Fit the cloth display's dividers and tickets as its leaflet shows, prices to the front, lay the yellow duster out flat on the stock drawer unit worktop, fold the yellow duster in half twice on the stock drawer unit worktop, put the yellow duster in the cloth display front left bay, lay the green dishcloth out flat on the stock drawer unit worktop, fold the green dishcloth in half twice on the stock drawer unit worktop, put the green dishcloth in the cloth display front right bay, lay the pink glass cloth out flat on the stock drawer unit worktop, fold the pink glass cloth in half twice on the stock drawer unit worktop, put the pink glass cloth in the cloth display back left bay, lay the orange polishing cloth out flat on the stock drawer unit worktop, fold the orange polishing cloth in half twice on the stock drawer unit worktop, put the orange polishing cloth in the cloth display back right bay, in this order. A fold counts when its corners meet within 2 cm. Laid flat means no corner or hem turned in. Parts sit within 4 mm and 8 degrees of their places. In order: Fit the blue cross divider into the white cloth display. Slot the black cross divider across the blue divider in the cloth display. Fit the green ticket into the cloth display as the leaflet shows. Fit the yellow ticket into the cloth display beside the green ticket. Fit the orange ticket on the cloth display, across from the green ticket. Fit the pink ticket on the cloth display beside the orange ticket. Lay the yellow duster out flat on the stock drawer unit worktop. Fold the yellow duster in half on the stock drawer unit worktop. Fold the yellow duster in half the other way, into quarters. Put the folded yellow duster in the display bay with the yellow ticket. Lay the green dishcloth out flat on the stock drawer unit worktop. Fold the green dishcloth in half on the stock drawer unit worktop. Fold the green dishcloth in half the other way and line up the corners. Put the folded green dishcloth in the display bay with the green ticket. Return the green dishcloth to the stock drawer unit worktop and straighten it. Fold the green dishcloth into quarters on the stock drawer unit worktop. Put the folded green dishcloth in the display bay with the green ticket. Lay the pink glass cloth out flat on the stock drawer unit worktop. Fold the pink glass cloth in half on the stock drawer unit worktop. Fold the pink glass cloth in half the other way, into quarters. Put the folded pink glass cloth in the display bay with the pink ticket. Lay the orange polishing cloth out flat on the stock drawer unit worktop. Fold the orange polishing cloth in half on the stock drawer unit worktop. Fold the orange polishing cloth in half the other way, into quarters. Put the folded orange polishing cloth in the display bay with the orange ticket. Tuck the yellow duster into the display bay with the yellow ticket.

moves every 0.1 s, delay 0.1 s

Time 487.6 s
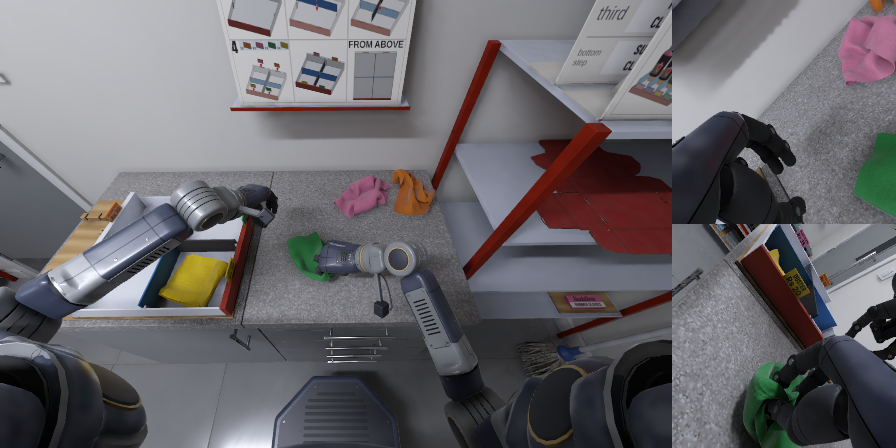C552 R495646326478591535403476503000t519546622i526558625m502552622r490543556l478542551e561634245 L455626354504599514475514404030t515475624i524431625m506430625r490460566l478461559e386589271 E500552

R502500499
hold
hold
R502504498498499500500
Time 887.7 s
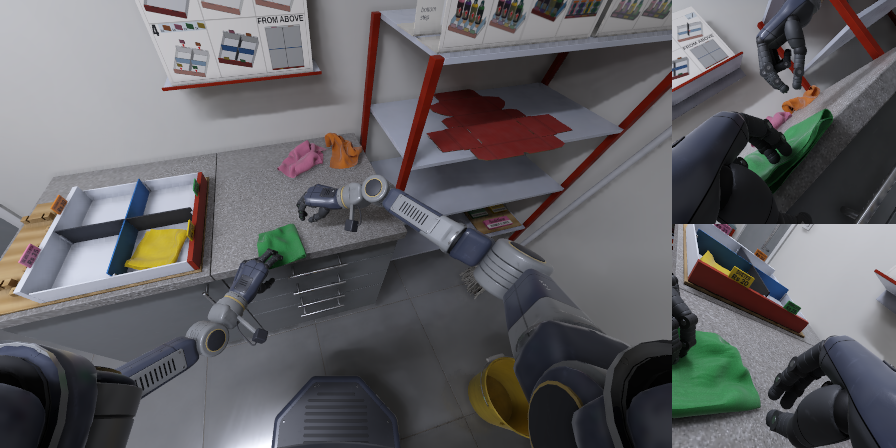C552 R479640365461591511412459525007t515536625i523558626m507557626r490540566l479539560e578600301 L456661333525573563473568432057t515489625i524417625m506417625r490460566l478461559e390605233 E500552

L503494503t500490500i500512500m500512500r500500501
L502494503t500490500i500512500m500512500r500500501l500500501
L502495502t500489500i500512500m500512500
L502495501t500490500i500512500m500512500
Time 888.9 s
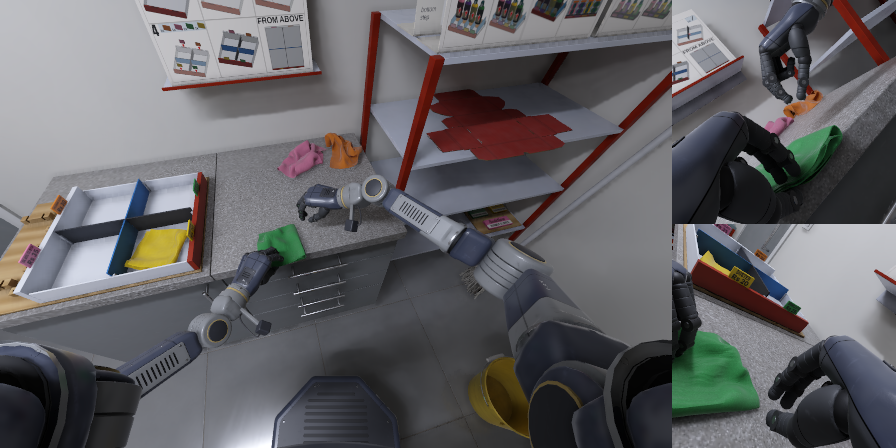C552 R479640365461591511412459525007t515536625i523558626m507557626r490540566l479539560e578600301 L458656336525573564474568432008t515466625i524444626m506443626r490460566l479461560e392607231 E500552

Lt500492499i499508498m500507499
Lt500494499i499506499m500505499
Lt500488496i498507498m499506497r500500499l500500499
Lt501479493i497511496m499510495r500500497l500500497
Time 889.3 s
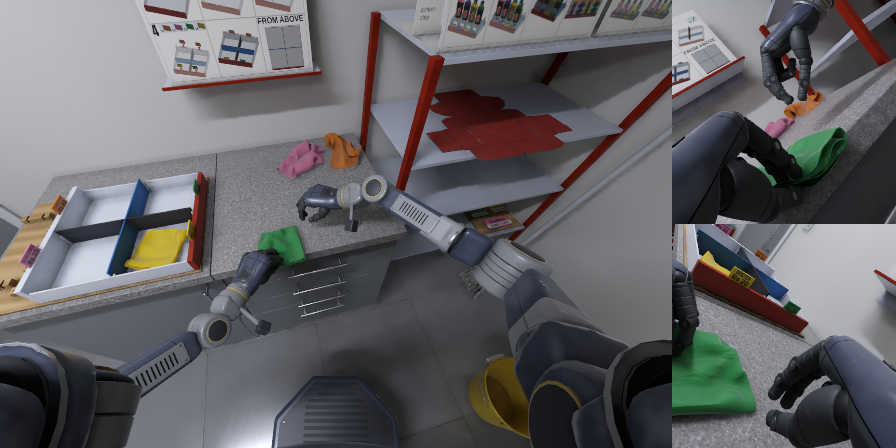C552 R479640365461591511412459525007t515536625i523558626m507557626r490540566l479539560e578600301 L458656336525573564474569432005t515466626i525447626m507445627r490460566l479461560e391606231 E500552

Lt502473490i496513495m498513494l501500497
Lr500500497
Lm499512494r500500497l501499497
hold
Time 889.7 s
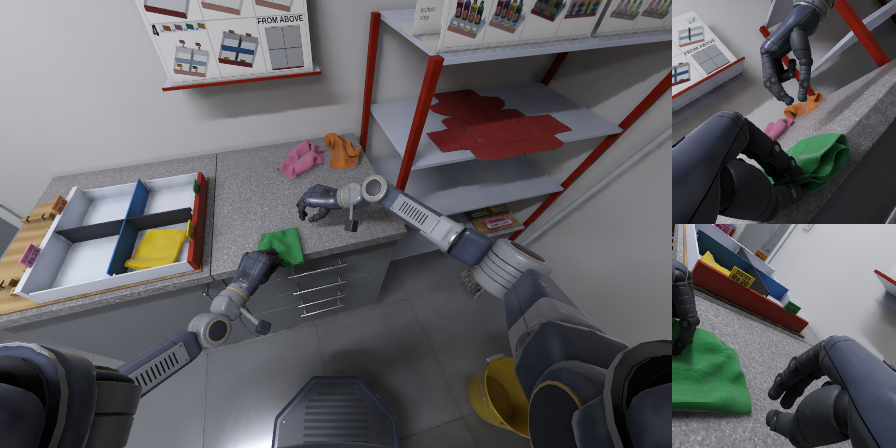C552 R479640365461591511412459525007t515536625i523558626m507557626r490540566l479539560e578600302 L458656336525573564474569432001t515463625i524447626m505447626r490460563l479461557e391606232 E500552

Lr500500497l500500498
Lr500500497l500500498
Ll500500498
Lr500499497l500499498
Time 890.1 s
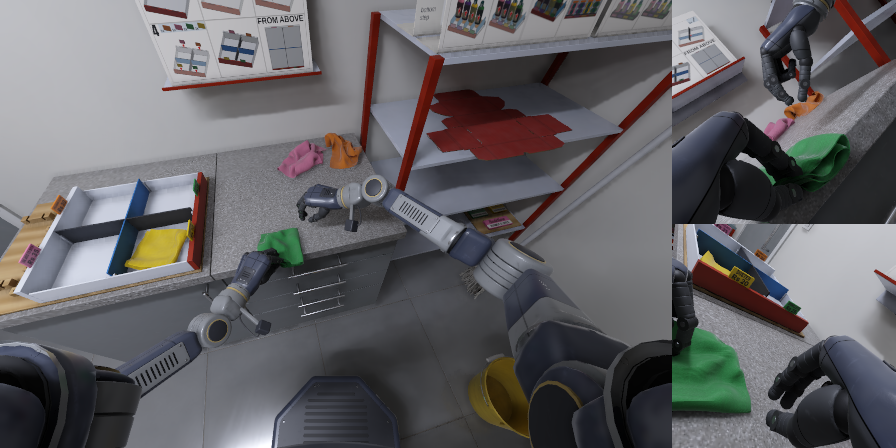C552 R479640365461591511412459525007t515536625i523558626m507557626r490540566l479539560e578600302 L458656336525573564474569432001t516463625i525447626m507447626r490460559l479460554e391606232 E500552

Ll500499498
hold
Lr500499499l500499499
R502498499 L499501501498502501500
R504496499500501499500 L499497503496504502500r499499499
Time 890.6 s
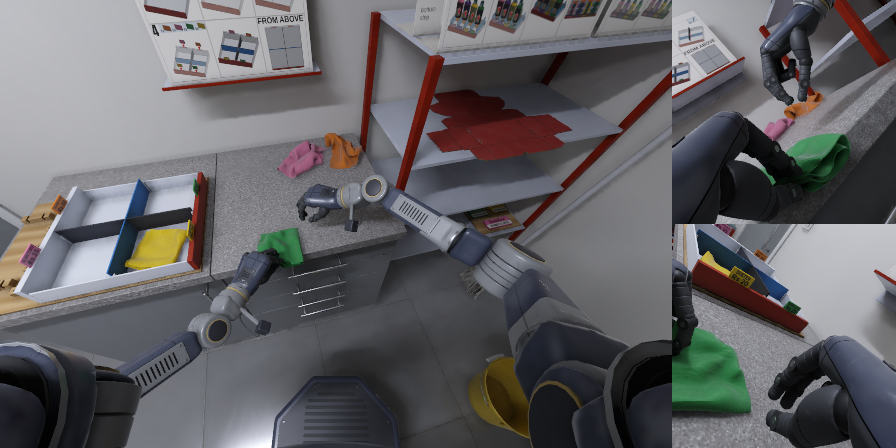C552 R479640365461591511412459525007t515536625i523558626m507557626r490540566l479539560e578600302 L458656336525573564473568432001t516463625i525447626m507447626r490459557l478459551e391606232 E500552

R506493499499501498500 L498492506494507503500r499499499
R508490498499501498500 L498488508493510504500r500498499
R508490498499502498500 L500485510492509505500
R507492498 L500483510491507505500r500499500e524528484
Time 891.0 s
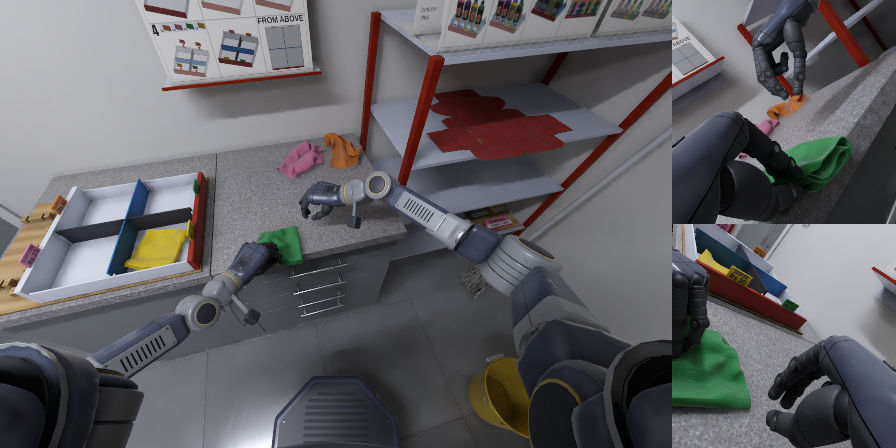C552 R483636364464593511412462528007t515536625i523558626m507557626r490540566l479539560e582597301 L457652339528581551460558429001t516463625i524448626m507447626r490457556l478458551e388603235 E500552

R506493497500501499500 L498481508491505505500i496513495e532535486
R506493498500501499500 L494481509490504507500e520522505
R506494499499502498500 L494481512489504508500e503507525
R506494499 L494481514488504508500i497513495e491494537
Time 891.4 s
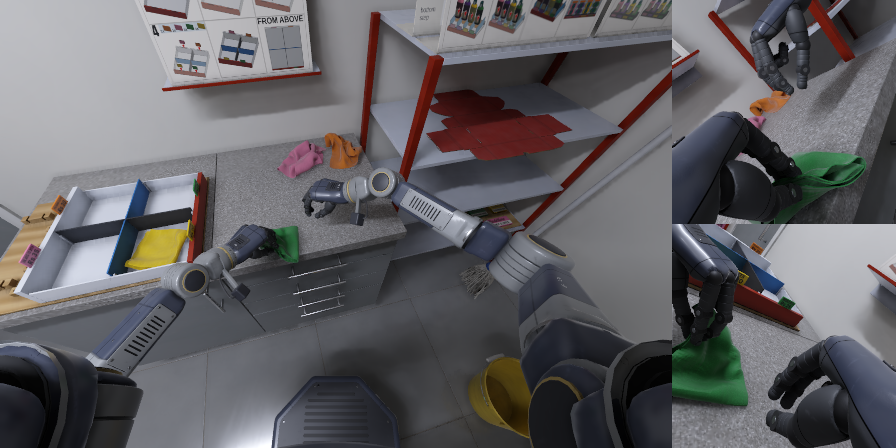C552 R485634364465593511412464529007t515536625i523558626m507557626r490540566l479539560e584595302 L455645344524589539452545425001t516463625i523448626m507448625r490457556l478458551e396612233 E500552

R506494499500501499500 L494479514488503507500
R507494499500501499500 L493476512488500506500
R506494498500501498500 L493473510489497505500
R506494498 L492472510490495504500i497513495m498511495
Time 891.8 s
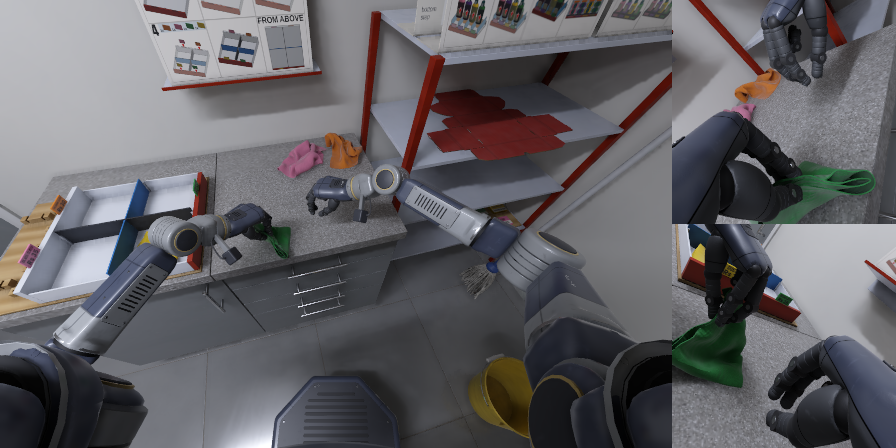C552 R488632364468594511411466531007t515536625i523558626m507557626r490540566l479539560e586593302 L452636348516597520446526420001t516464626i524448626m507448625r490457556l478458551e391607249 E500552

R507495499499502499500 L491472510490494504500
R507495499 L491472510490494504500
R506495499500501499500 L492472510490495503500m498511494e493468532
R506495499500501499500 L491473509490494502500t501473490e494469527
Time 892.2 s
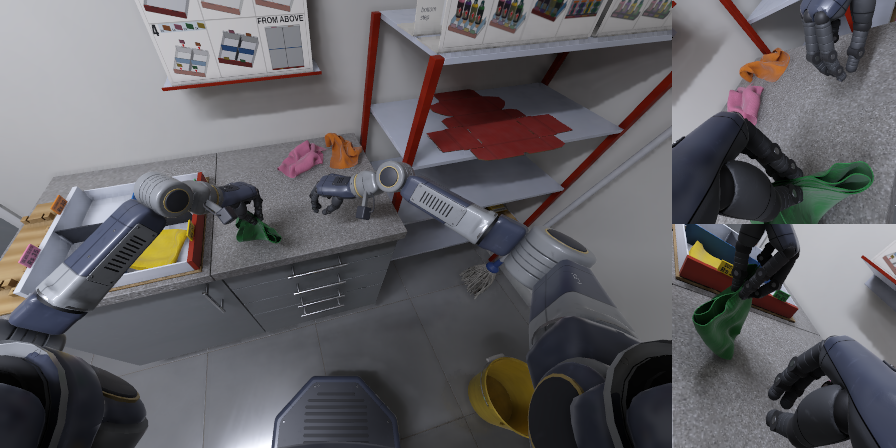C552 R490629364470595511411468534007t515536625i523558626m507557626r490540566l479539560e589591302 L447622353509600504453508412001t516464626i524450626m507448626r490457556l478458551e386592266 E500552

R506495498500501499500 L489475506491493502500e496473521
R505496498500501499500 L486478500492491500500
R503497498 L483482494494488497500
R502497498499501499500 L480485491495487495500
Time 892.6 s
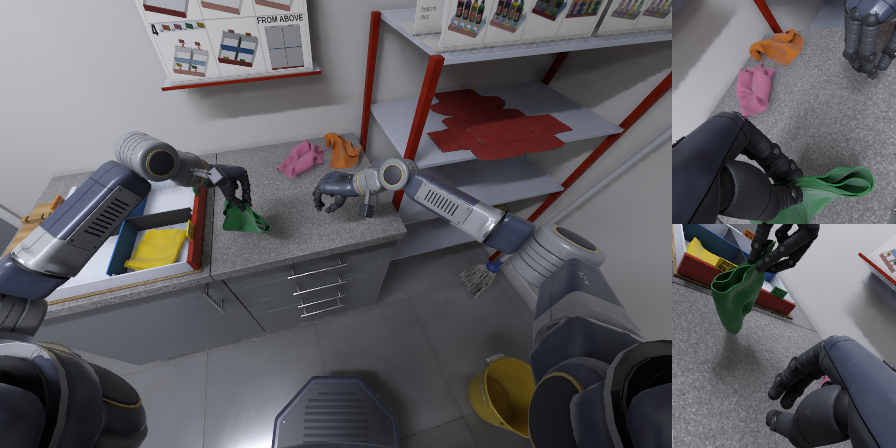C552 R492628364471595511412469535007t515536625i523558626m507557626r490540566l479539560e590589301 L440613353510599493467497406001t515464626i524450626m506448626r490457556l478458551e383584270 E500552

R502497498 L480485490494487495500
R502497498 L481485491494487496500
R503497499500501499500e501494502 L482485491494487496500
Re501493502 L482485491494487495500
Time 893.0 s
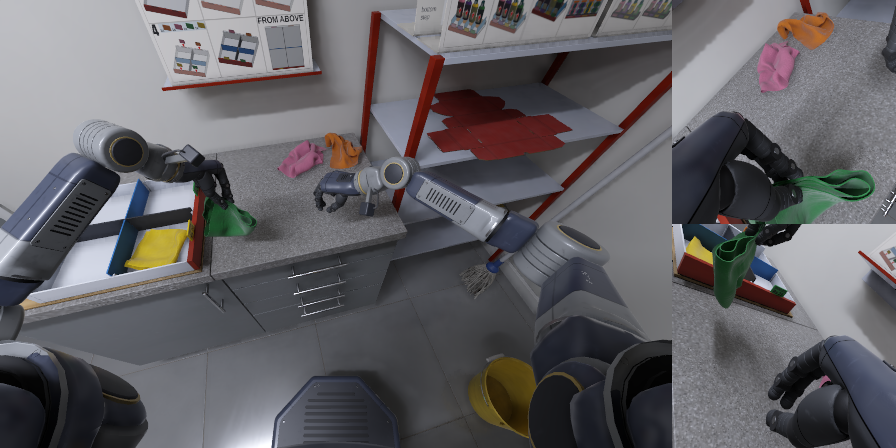C552 R493627363473596511412471536007t515536625i523558626m507557626r490540566l479539560e591587302 L432606350519597488485490402001t515464626i524450626m506448626r490457556l478458551e381581266 E500552

R503498498 L481485491494487495500
R503498497500501499500 L481485491494487496500
R503498498 L482485490495487496500e494489493
R502498499 L485487492496489496500
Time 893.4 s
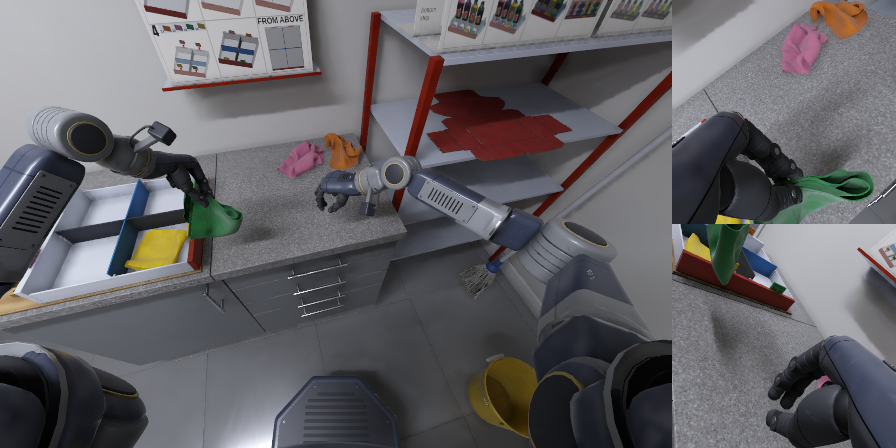C552 R494626363474596511412472537007t515536625i523558626m507557626r490540566l479539560e592586302 L424600346529594485505483402001t515464626i524450626m506448626r490457556l478458551e379578262 E500552

R502497499 L490491494496493497500
R502498499499500500500 L495495497498497499500
hold
hold
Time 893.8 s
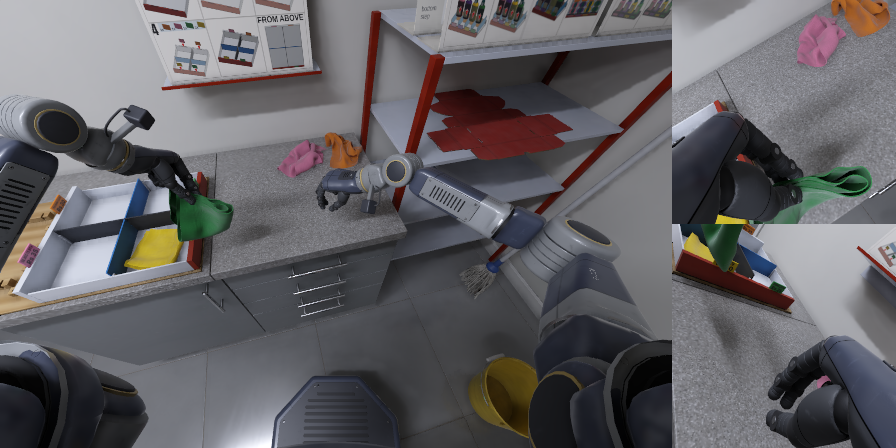C552 R495626363474596510412472538007t515536625i523558626m507557626r490540566l479539560e593585302 L421597345533593484511479403001t515465626i524450626m506448626r490457556l478458551e378576261 E500552

L501499499500500500500
hold
hold
hold
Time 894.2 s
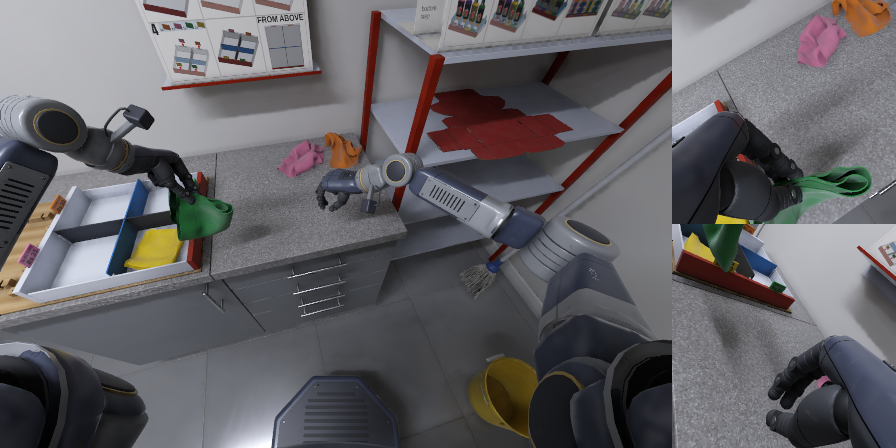C552 R495626363474596510412472538007t515536625i523558626m507557626r490540566l479539560e593585302 L421597345533593484511479403001t515465626i524450626m506448626r490457556l478458551e378576261 E500552

hold
hold
hold
hold
B501500501
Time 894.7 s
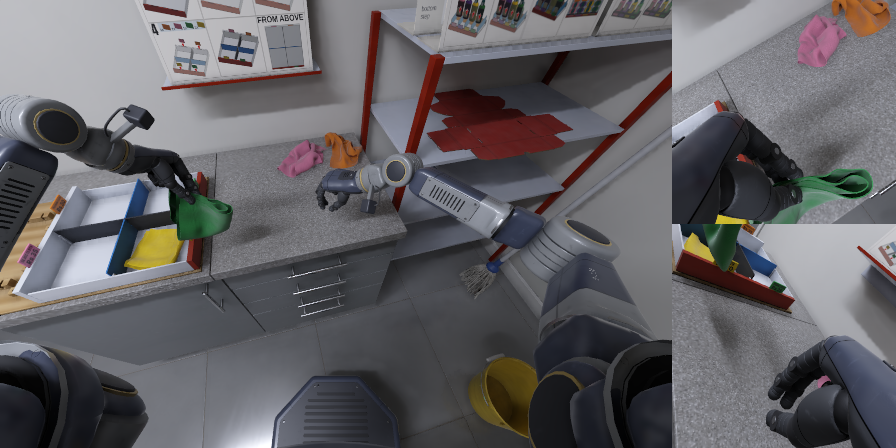C552 R495626363474596510412472538007t515536625i523558626m507557626r490540566l479539560e593585302 L421597345533593484511479403001t515465626i524450626m506448626r490457556l478458551e378576261 E500552

B506501505
B516504512
B527506520
B537508527
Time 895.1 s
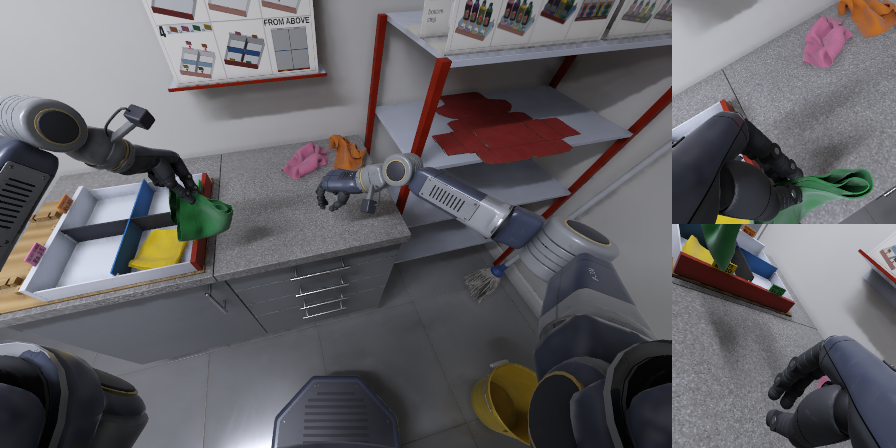C552 R494625364474596511412472538007t515536625i523558626m507557626r490540566l479539560e591586304 L421597346533593484511480403001t515464626i524450626m506448626r490457556l478458551e377576264 E500552

B543510533
B547511536
B549511537
B548511536
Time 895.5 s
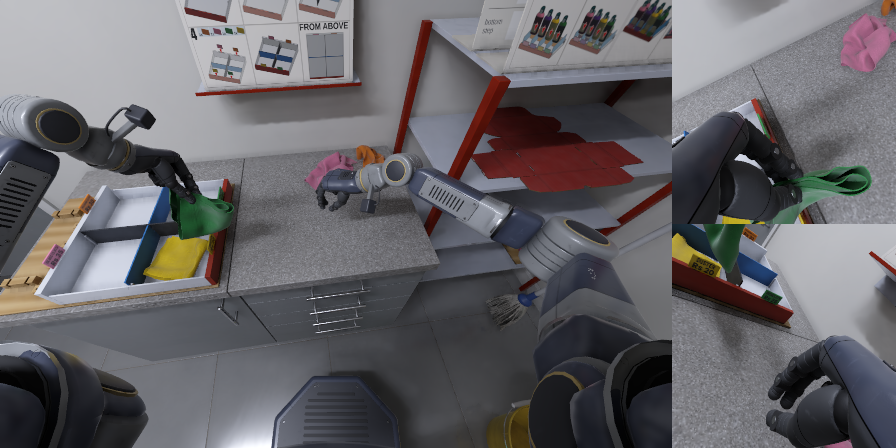C552 R494626363474596510412472538007t515536625i523558626m507557626r490540566l479539560e592585302 L421597345533593483511479403001t515464626i524450626m506448626r490457556l478458551e378576261 E500552

B544511534
B538509530
B531507523
R501498497 B521505516
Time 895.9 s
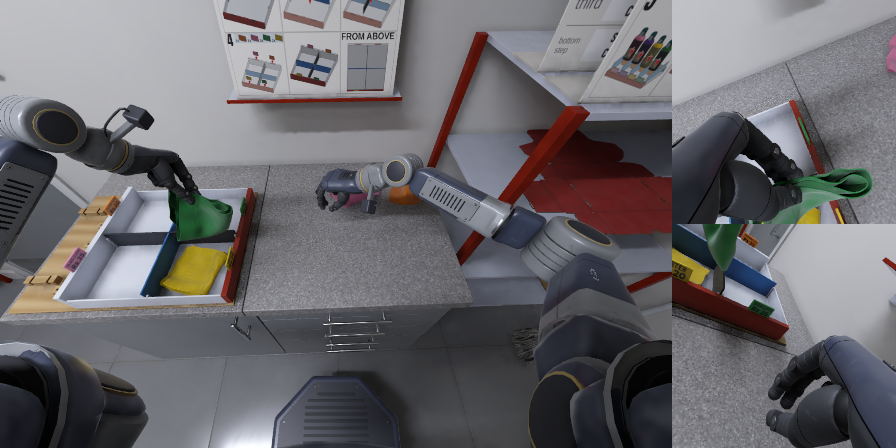C553 R495626363475596510412473538007t515536625i523558626m507557626r490540566l479539560e593585301 L421597344533593483511479403001t515464626i524450626m506448626r490457556l478458551e378576259 E500552

B510502508
hold
hold
hold
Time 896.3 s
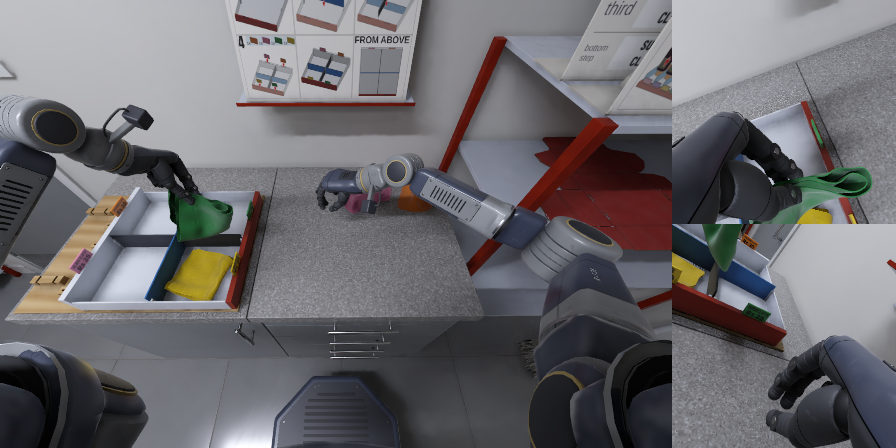C552 R495625363474596510412472538007t515536625i523558626m507557626r490540566l479539560e593585302 L421597344533593484511479403001t515464626i524450626m506448626r490457556l478458551e378576261 E500552

hold
hold
hold
hold
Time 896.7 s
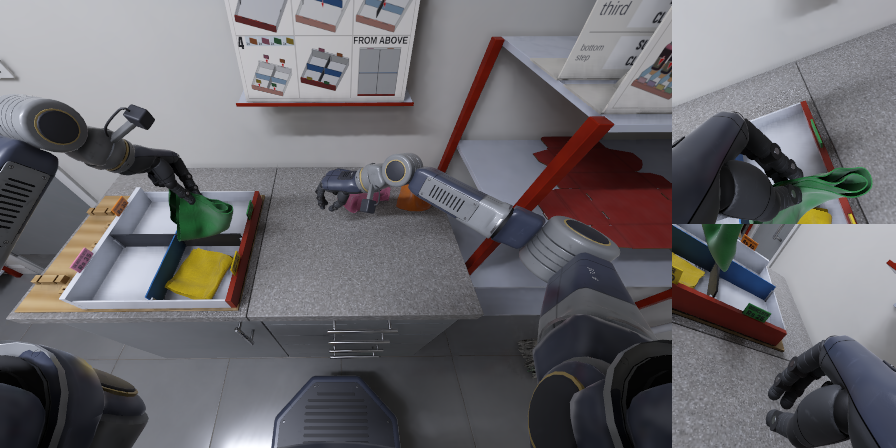C552 R495626363474596510412473538007t515536625i523558626m507557626r490540566l479539560e593585302 L421597345533593483511479403001t515464626i524450626m506448626r490457556l478458551e378576261 E500552

hold
hold
hold
hold
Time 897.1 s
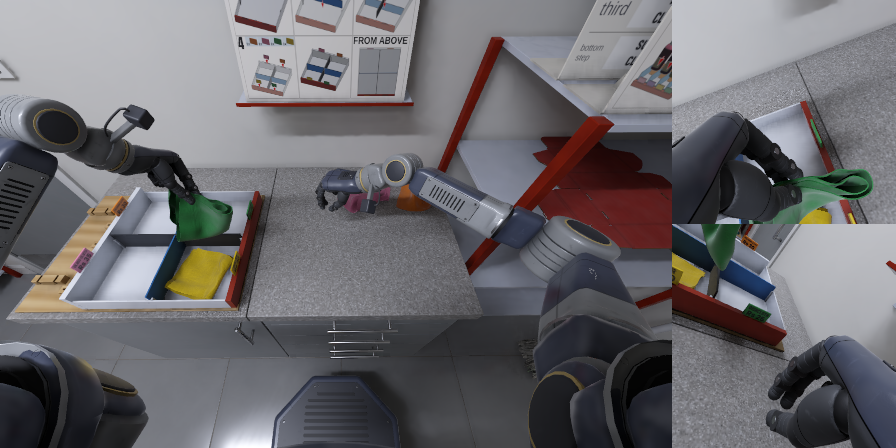C552 R495625363474596510412472538007t515536625i523558626m507557626r490540566l479539560e592585302 L421597345533593484511479403001t515464626i524450626m506448626r490457556l478458551e378576261 E500552

hold
hold
hold
L498503500500499500500
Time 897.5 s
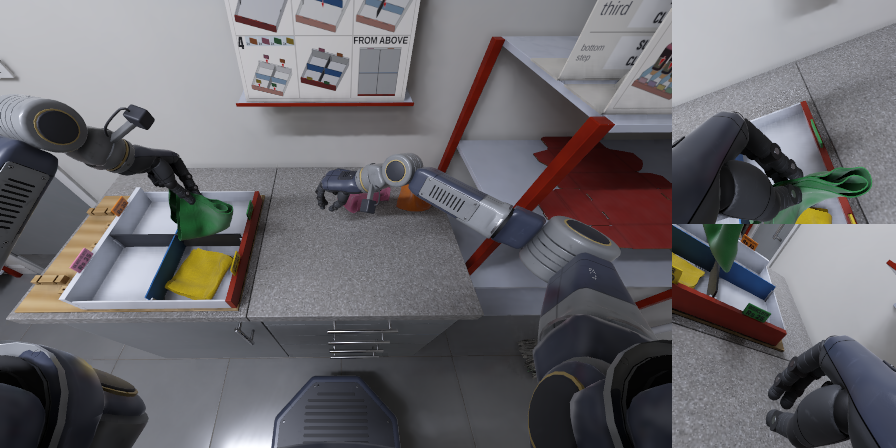C552 R494626363474596510412472538007t515536625i523558626m507557626r490540566l479539560e592585302 L421597345533593484511479403001t515464626i524450626m506448626r490457556l478458551e378576261 E500552

L495508502499498499500
L492513505498498499500
L490516506498498499500
L488517506498497498500
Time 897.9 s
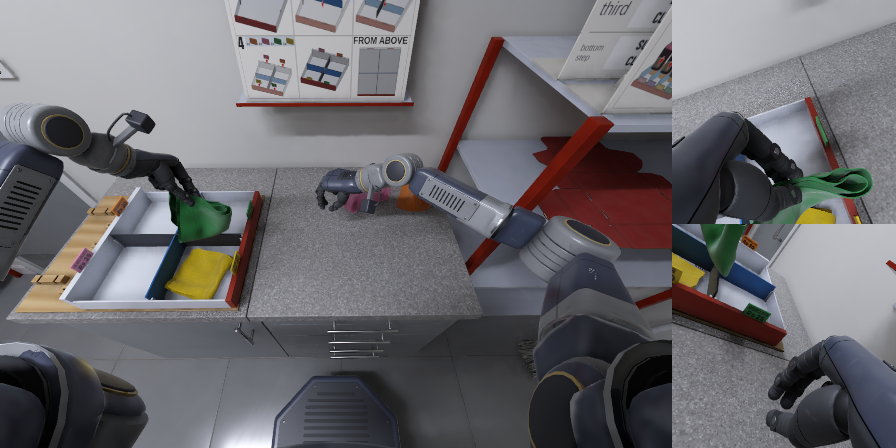C552 R495626363474596510412472538007t515536625i523558626m507557626r490540566l479539560e592585302 L417602347535592482513477404001t515464626i524450626m506448626r490457556l478458551e379579261 E500552

L488516506497496498500
L489517506498497499500
L491517507499497500500
L494517509499497500500e502502506
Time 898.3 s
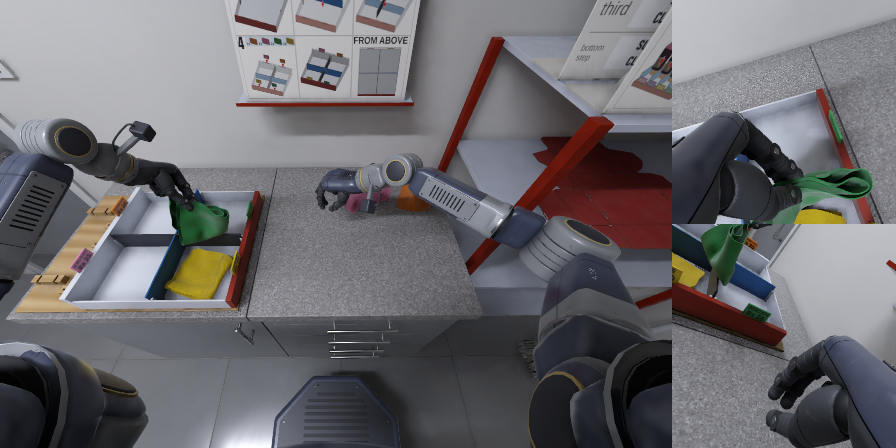C552 R495626363474596510412472538007t515536625i523558626m507557626r490540566l479539560e592585302 L412610350538591481517473405001t514465626i524450626m506448626r490457556l478458551e380582262 E500552

L497517510499498501500
L499516512500498502500
L499517513500497502500
L498517512500497502500
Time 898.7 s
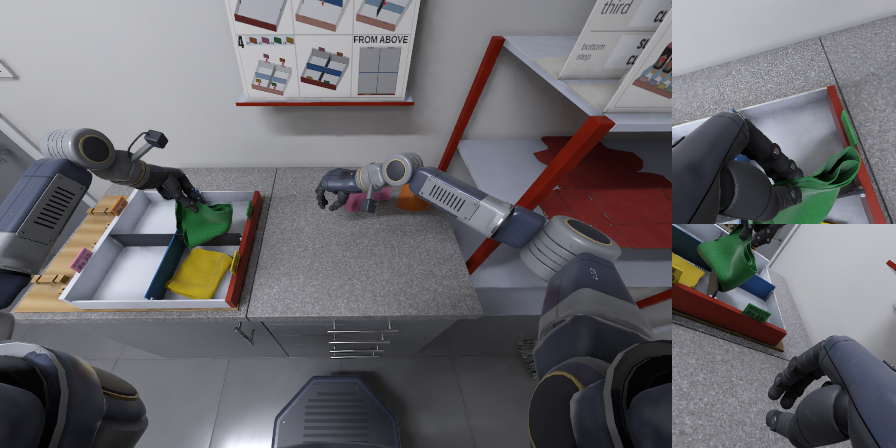C552 R495625363474596510412472538007t515536625i523558626m507557626r490540566l479539560e592585302 L411618356537591481521472406001t514464626i524450626m506448626r490457556l478458551e381583265 E500552

L499518512
L499517512501498502500
L499516513501498503500
L499515514500498504500
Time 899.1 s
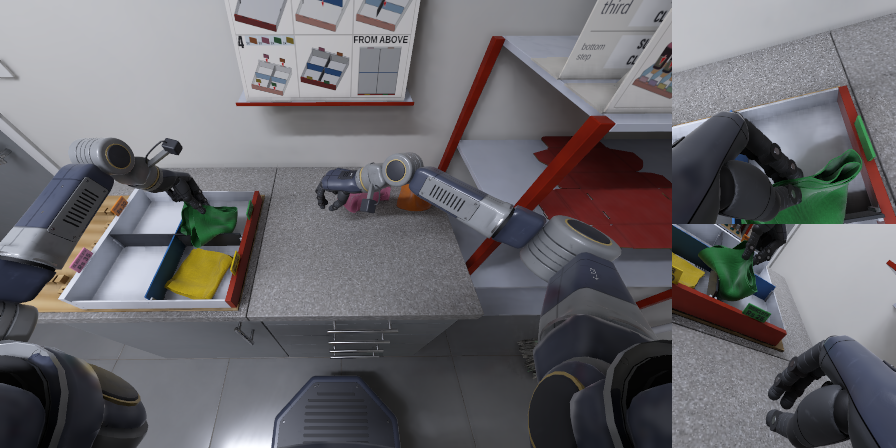C552 R495625363474596510412472538007t515536625i523558626m507557626r490540566l479539560e593585302 L410626362535592483525473407001t514464626i524450626m506448626r490457556l478458551e384585269 E500552

L501515514501499504500
L501515514501499504500e506499513
L500514514501498504500
L500510511501499503500
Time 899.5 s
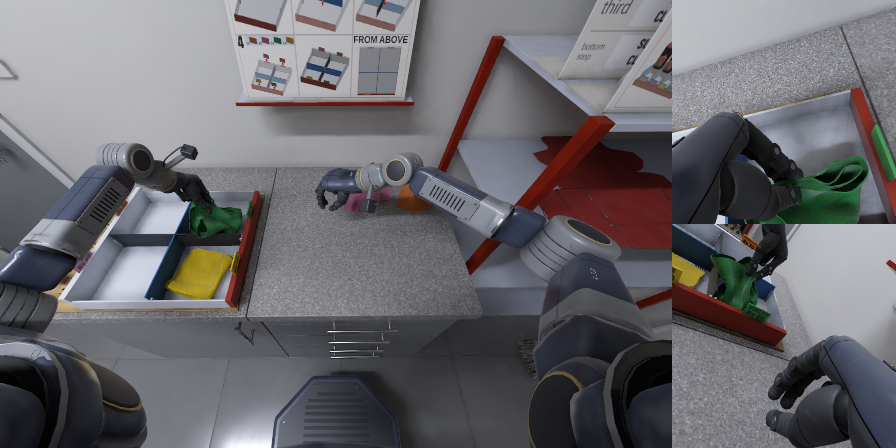C552 R495625363474596510412472538007t515536625i523558626m507557626r490540566l479539560e592585302 L409633369530594484528475407000t514464626i524450626m506448626r490457556l478458551e386585275 E500552

L501507507501499502500
L500503503
hold
hold
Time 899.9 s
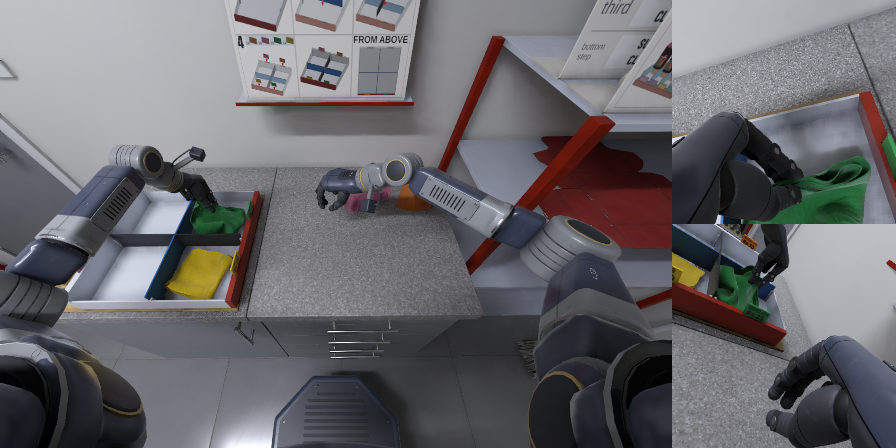C552 R495625363474596510412472538007t515536625i523558626m507557626r490540566l479539560e592585302 L409635371529595484529476407000t514464626i524450626m506448626r490457556l478458551e387586276 E500552

hold
hold
hold
L502498499
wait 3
